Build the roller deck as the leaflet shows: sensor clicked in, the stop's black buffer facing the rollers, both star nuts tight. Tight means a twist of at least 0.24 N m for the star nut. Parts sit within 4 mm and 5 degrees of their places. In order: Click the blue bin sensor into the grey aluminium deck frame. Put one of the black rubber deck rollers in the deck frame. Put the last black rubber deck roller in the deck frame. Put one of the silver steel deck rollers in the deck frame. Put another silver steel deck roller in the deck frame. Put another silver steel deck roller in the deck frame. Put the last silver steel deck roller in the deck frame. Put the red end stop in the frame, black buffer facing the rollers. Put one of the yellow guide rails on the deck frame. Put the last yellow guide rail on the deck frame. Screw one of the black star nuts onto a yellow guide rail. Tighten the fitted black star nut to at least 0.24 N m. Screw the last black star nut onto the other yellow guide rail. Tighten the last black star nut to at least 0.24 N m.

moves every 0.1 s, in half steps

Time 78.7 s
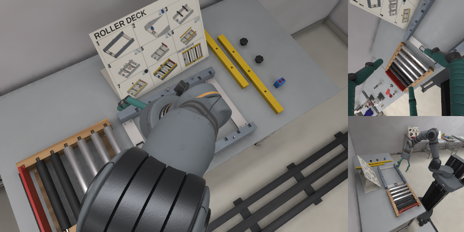C567 R486659312457588521586534537128e499556256

hold
B500497500
B500491500
B500482500
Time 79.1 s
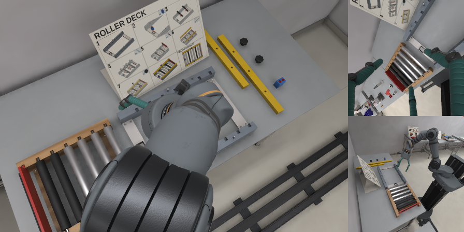C567 R487659313457588521587534537128e501556257

B501472500
B501464500
B501456500
B501450500
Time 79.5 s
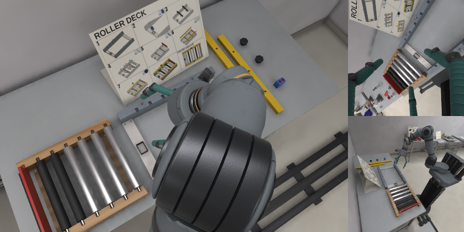C567 R502659322457588521587534537128e514556265

B501444500
B502440500
B501436500
B501433500
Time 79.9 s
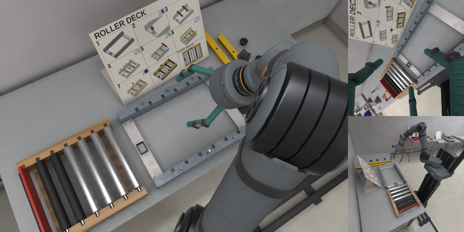C567 R526659336457588521587534537128e537556278

B502432500
B502432500
B502434500
B501437500
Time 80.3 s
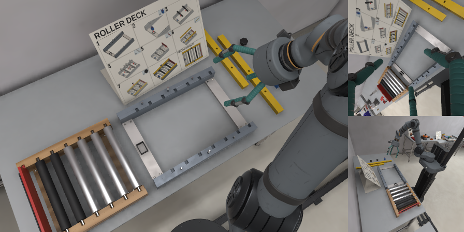C567 R552659352456587521586534537128e562556294

B501440500
B501444500
B501450500
B501456500
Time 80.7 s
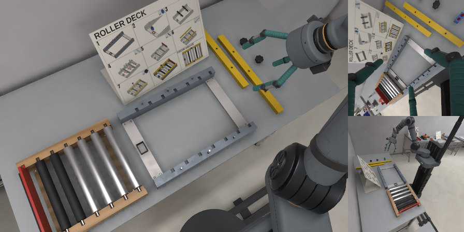C567 R573659364456587521586534537128e584556307

B501464500
B501473500
B500481500
B500490500
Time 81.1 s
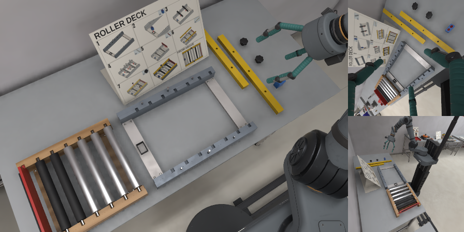C567 R582659370456587521586534537128e595556313

hold
hold
hold
hold
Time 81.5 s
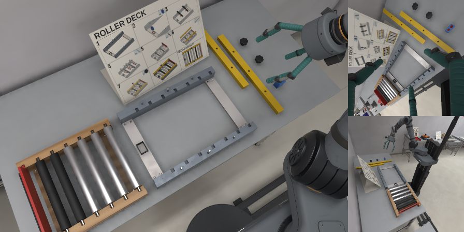C567 R581659370457588521587534537128e596556314

hold
hold
hold
hold
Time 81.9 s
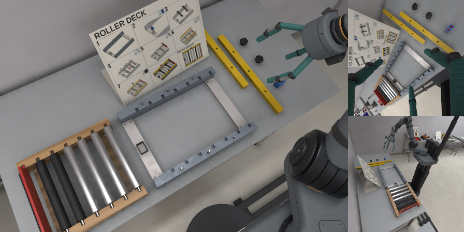C567 R582659370456588521586534537128e596556314

R500504500
R500512500e500512500
R500524500e500526498
R500536500e500538498
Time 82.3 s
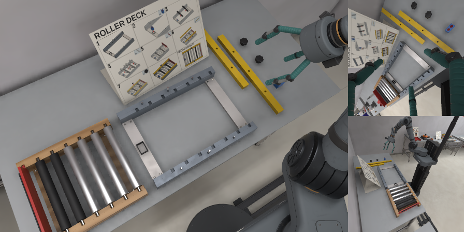C567 R582663370457588521587534537128e596559314

R500546500e500544502
R500552500e503546506
R500550500e503544504
R500544500e500542500
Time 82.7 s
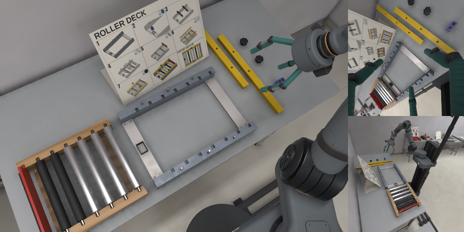C567 R582674370456587521586534537128e596569315

R500540500e498540498
R500538500e498540500
R500540500e500540500
R500540500e500540500
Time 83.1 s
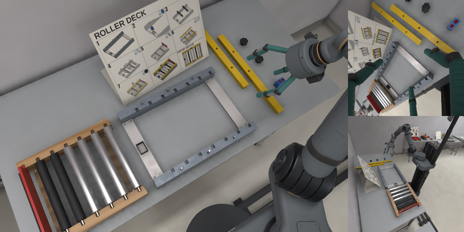C567 R582683370456588521586534537128e596578315

R502540500e500540500
R500538500e500538500
R500536500e500538498
R500540500e500540498
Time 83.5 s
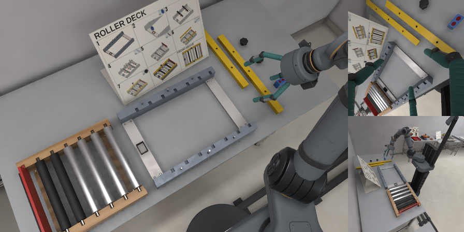C567 R582692370456588521587534537128e596586315

R500538500e500540498
R500528500e497536494
R500514500e497522494
hold
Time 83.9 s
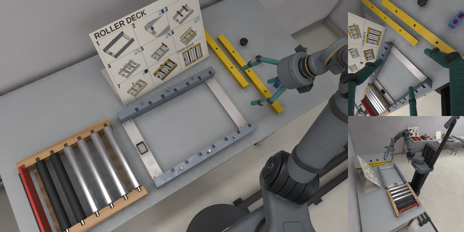C567 R582697370457588521586534537128e596594313

hold
hold
hold
hold
R500500502
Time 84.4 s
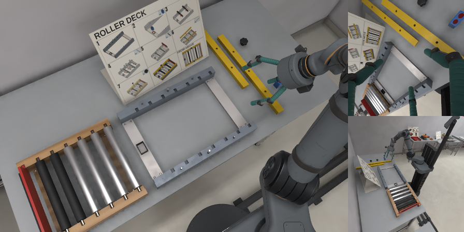C567 R582697370456588521586534537128e596594314

R501500510504500497500
R502502526511498494500
R502504542517496491500
R507504560523494489500e499502510
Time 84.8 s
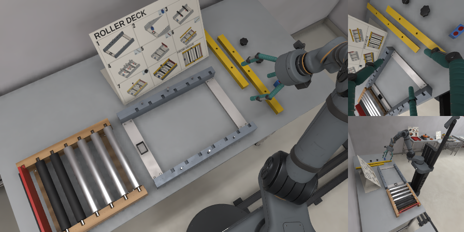C567 R582697377460587528587526542128e595594315

R511502573530494482500e499502510
R519500578533496477500e493502507
R526498581532498471500e489504510
R534498580531500465500e488504512
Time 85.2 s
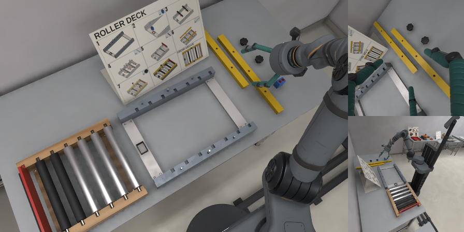C567 R587697394475585547588499548128e594595317

R543498573529500461500e486504512
R553500555522502456500e484504512
R558500538513506454500e481504511
R561502517505508451500e481504511
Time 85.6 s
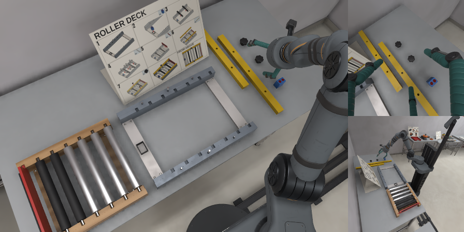C567 R598698405503581558583465544128e591596321

R565498505499512454500e479504509
R565494488494516456500e481504507
R557490475490518461500e482502505
R551490462487516466500e482502503
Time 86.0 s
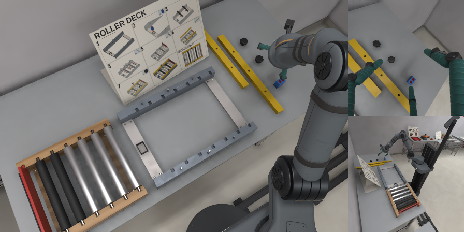C567 R611697402534579552573443538128e587597322

R542494455483514470500e482504503
R532496455482514474500e484504504
R524496458485512480500e486504504
R517496465488510486500e490502503
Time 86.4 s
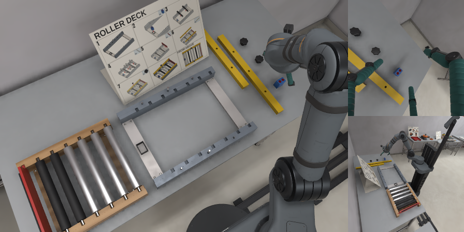C567 R618696392551577539566436539128e584598322

R510496474490506489500
R506498487495504495500
hold
hold
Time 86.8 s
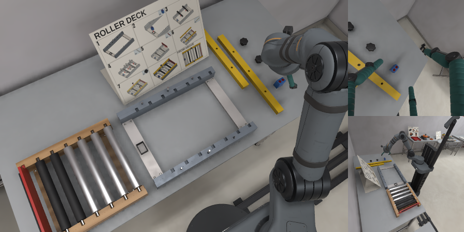C567 R619696390555576535565435540128e583598323

R502502500498500500460
R500514500498500500460
R500526500500500500460
R500532500500500500460
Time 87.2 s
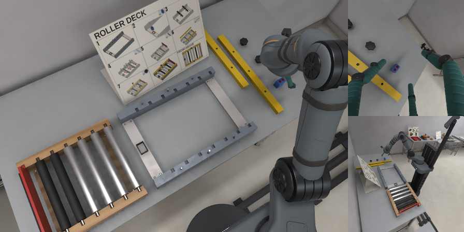C567 R619700389555576535565435540109e583599325

R500532498500500500460
R500532498500500500460
R500532500500500500460
R500534500500500500460
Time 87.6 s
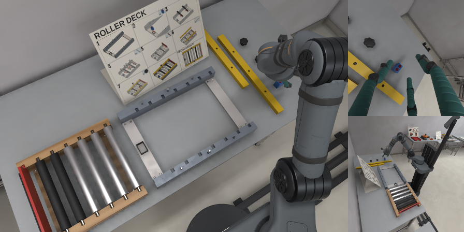C567 R619707389555576534565435540073e583603329

R500534500502500500464
R500536498
R500538498
R500538500
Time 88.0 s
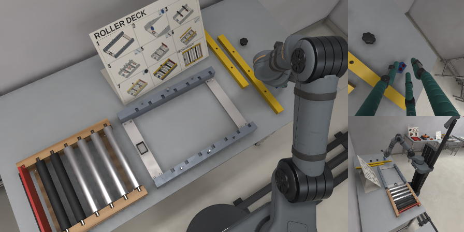C567 R619715389556576535565435539042e582608334

R500536500500500502500
R500530498
R500522500
R500512500
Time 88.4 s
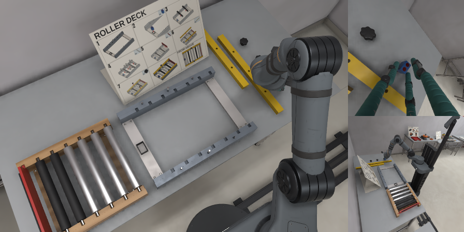C567 R619721389555576535565435539042e582612337

hold
hold
hold
R500500500498500500483
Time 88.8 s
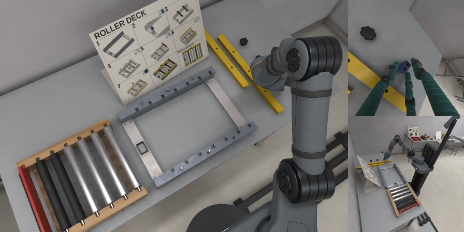C567 R619721389555576535565435539042e582612338

hold
hold
hold
hold
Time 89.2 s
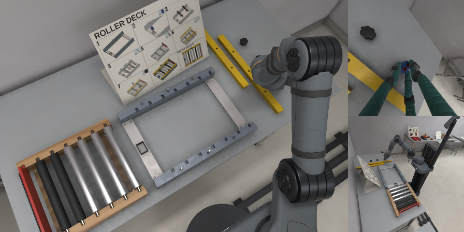C567 R619721389555576534565435540027e582612338

R500500500500500500496
R496486499502498500490
R489462494502496500490
R465452481500490500490
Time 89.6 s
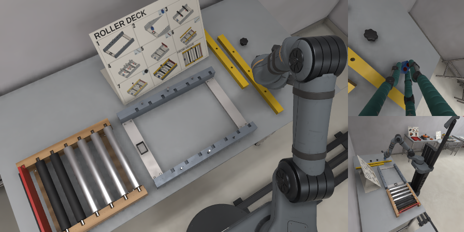C567 R617716388554576536564435541026e582609335

R434460465500480500500
R411474456500472498500
R406490453498470498500e461476453
R404498453498468500500e459484457
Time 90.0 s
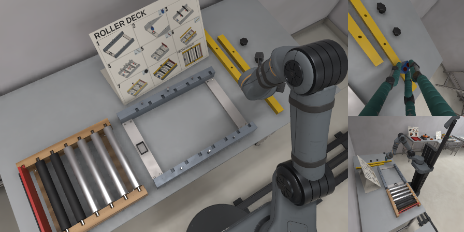C567 R598711378546575547553434553026e574601324

R406500451498468500500e457484458
R402500450498468500500e459490455
R404502451498468500500e465492453
R404502451498468502500e468498450
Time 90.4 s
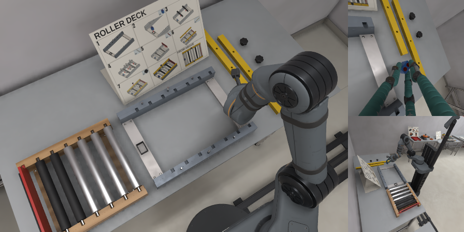C567 R577711367533575557538434565026e565599314

R404502451498470502500e474500447
R404502449498468500500e474502447
R402502450498468500500e480504446
R402500450498468500500e484504448
